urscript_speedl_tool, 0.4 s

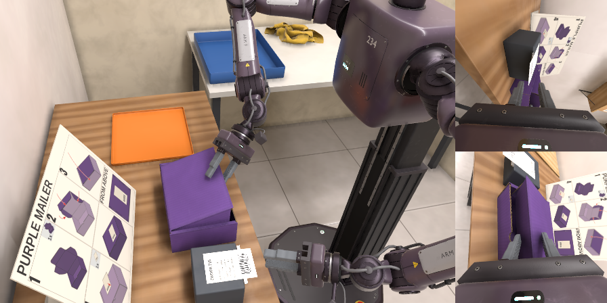R -6 704 703, -49 60 -63, -68 -72 -16, 43. L 123 728 466, -95 19 27, -20 -98 -3, 30. Base. Camera 816, 2 65 76, 100 -3 0

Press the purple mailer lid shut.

speedl(in_tool([0.004, -0.002, -0.012, 0.40, 0.01, 0.20]), a=5) # right
rq_move(132) # right
speedl(in_tool([0.026, -0.002, 0.056, 0.00, 0.00, 0.00]), a=5) # left
rq_move(185) # left
set_base([0.000, 0.000, 0.000])
